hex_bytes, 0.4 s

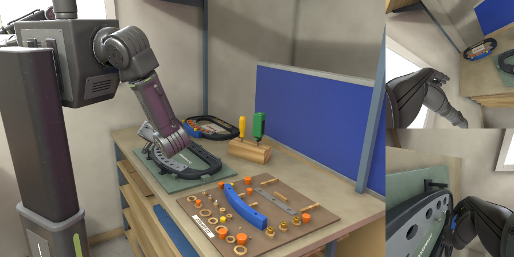R -138 539 1283, 62 69 38, -52 0 86, 8, tips 14 25 90, 15 54 92, 5 37 63, -8 34 56, -18 33 50. L -523 121 1420, 1 100 0, -54 1 -84, 81, tips 13 10 103, 18 -89 104, 3 -90 105, -11 -90 102, -24 -88 86. Base. Camera 609, -1 33 94, 100 2 0

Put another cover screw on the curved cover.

7B48077AA80CBA47F9E72800800800800800800800800800800800800800800800800800800800800800000800800800800800800800800800800800800800800800800800800
